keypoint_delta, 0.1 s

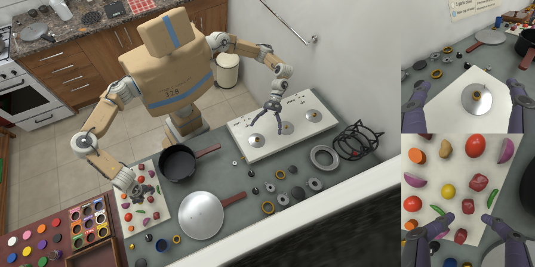R -375 1076 205, 0 100 0, 80 0 60, 45, tips 0 -31 146, 0 30 147. L 268 985 536, -32 53 -78, -93 0 38, 126, tips 0 75 146, 0 -74 147. Base. Camera 1970, -7 88 46, 100 8 0

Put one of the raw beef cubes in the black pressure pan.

R500500500497500497504500503t500500500i500500500 L500500500500500500500500500i500500500 B500500500
